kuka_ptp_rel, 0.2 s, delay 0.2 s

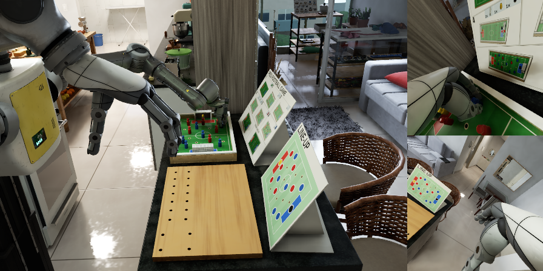R joints 10 118 16 112 108 -70 32, 519 -473 484, 0 0 -100, 100 0 0, 104, tips 9 -10 133, 25 112 135, 7 113 135, -11 113 131. L joints 62 69 -86 88 49 -73 114, 689 532 42, -1 0 -100, -41 -91 0, 7, tips 16 -37 134, 25 -61 136, 6 -60 135, -11 -46 62. Torso joints 914. Base. Camera 642 -943 730, -2 89 -45, 100 0 -5

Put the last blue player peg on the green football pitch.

R: PTP_REL {A1 0.12, A2 -0.11, A3 -0.03, A4 0.02, A5 -0.06, A6 -0.11, A7 0.01}
L: PTP_REL {A1 0.00, A2 0.03, A3 0.00, A4 0.07, A5 -0.02, A6 -0.03, A7 0.04}
L: GRIP(9.6)
L: SET_thumb({thumb_x 0.5, thumb_y 5.4, thumb_z 1.5})
L: SET_index({index_x 0.6, index_y -3.6, index_z 0.6})
L: SET_middle({middle_x 0.0, middle_y -2.7, middle_z 0.8})
